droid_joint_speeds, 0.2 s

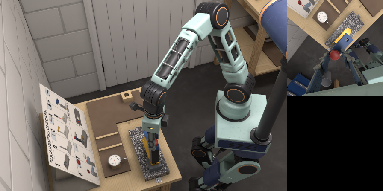R joints 18 23 73 107 -25 68 69, 349 273 226, 1 -2 -100, -10 -99 2, 43. Torso joints 370. Base. Camera 242 964 1295, 13 -64 -75, -99 -16 -3

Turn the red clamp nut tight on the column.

[0.21, 0.37, 0.48, 0.02, -0.42, 0.15, -1.72, 0.69, 0.002, 0.000, 0.000, 0.00]
